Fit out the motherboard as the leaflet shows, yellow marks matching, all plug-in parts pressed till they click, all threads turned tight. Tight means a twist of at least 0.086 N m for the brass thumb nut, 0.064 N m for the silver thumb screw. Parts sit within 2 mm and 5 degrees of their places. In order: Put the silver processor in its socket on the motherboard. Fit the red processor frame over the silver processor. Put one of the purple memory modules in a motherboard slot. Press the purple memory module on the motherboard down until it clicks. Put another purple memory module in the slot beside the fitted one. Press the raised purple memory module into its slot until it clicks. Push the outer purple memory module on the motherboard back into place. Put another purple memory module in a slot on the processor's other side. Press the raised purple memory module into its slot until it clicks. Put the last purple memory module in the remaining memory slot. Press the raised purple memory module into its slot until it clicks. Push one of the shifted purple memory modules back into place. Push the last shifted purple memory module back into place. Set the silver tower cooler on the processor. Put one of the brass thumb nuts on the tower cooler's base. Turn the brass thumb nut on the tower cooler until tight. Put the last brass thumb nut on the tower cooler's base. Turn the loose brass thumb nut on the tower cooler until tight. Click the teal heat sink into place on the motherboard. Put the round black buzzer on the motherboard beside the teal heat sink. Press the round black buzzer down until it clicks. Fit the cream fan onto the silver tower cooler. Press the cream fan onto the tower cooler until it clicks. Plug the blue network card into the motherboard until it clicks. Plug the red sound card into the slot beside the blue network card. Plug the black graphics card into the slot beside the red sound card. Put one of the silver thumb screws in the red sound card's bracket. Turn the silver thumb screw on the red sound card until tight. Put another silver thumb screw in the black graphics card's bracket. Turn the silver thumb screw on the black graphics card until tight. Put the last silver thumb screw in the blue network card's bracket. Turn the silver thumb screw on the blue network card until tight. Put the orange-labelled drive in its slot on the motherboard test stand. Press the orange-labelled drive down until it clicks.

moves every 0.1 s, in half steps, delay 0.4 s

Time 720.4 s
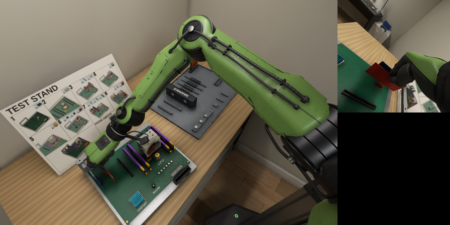C551 R439658322471596501431480431000t515539624i525551626m507552625r490543556e517570366

hold
R498498498504502498500
R496496494508506494500
R496496492
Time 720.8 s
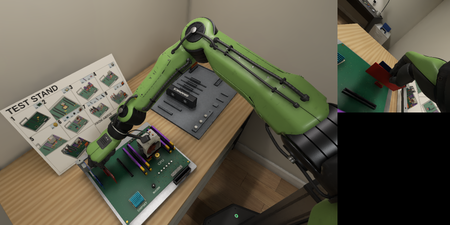C551 R439658322470596500432479430000t515539624i525551626m507551625r490543556e519572368

hold
R500500500
hold
hold
